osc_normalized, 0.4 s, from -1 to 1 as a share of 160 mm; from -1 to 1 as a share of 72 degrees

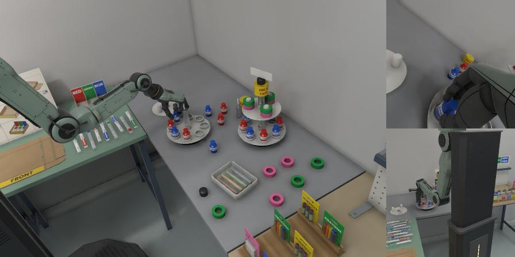R 674 -18 80, 0 0 -100, 96 -30 -1, 23, tips 20 33 149, 31 76 150, 8 74 150, -13 51 67. Base. Camera 42 -989 893, 46 63 -62, 73 -67 -14

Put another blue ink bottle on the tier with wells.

[0.001, 0.000, -0.050, 0.000, 0.000, 0.000, 0.86, 0.000, 0.000, 0.000, 0.000, 0.000, 0.000, 0.000, 0.000, 0.000, 0.000, 0.000, 0.000, 0.000, 0.000, 0.000]
